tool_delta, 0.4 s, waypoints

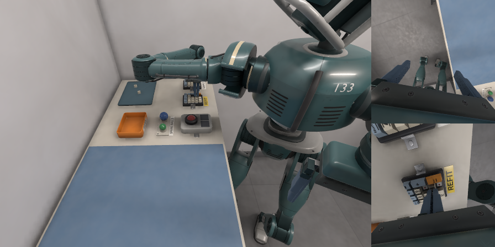R 40 537 826, 0 99 -16, 100 0 -1, 3. L 229 310 125, 0 100 0, -87 0 50, 110. Base. Camera 586, -2 67 74, 100 3 0

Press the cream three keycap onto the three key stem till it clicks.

R501500508500500500497
